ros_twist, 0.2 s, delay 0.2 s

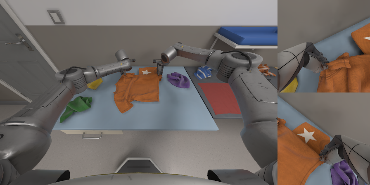R 802 -177 843, -8 0 -100, 100 0 -8, 0, tips 18 46 134, 26 55 136, 5 53 135, -11 51 131. L 842 131 818, -6 -1 -100, -95 -32 6, 0, tips 17 -43 135, 27 -55 136, 4 -53 135, -11 -51 132. Base. Head 0 48. Camera 137 -1 1341, 67 0 -75, 0 -100 0

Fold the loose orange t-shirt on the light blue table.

right_twist: {linear: {x: -0.027, y: -0.001, z: 0.084}, angular: {x: 0.00, y: 0.07, z: 0.00}}
right_gripper: {position: 0.000}
right_thumb: {thumb_x: 0.000, thumb_y: 0.000, thumb_z: 0.000}
right_index: {index_x: 0.000, index_y: 0.000, index_z: 0.000}
right_middle: {middle_x: 0.000, middle_y: 0.000, middle_z: 0.000}
right_ring: {ring_x: 0.000, ring_y: 0.000, ring_z: 0.000}
left_twist: {linear: {x: -0.051, y: 0.024, z: 0.124}, angular: {x: 0.01, y: 0.06, z: -0.19}}
left_gripper: {position: 0.000}
left_thumb: {thumb_x: 0.000, thumb_y: 0.000, thumb_z: 0.000}
left_index: {index_x: 0.000, index_y: 0.000, index_z: 0.000}
left_middle: {middle_x: 0.000, middle_y: 0.000, middle_z: 0.000}
left_ring: {ring_x: 0.000, ring_y: 0.000, ring_z: 0.000}
cmd_vel: {linear: {x: 0.000, y: 0.000}, angular: {z: 0.00}}
head: {pan: 0.00, tilt: 0.00}
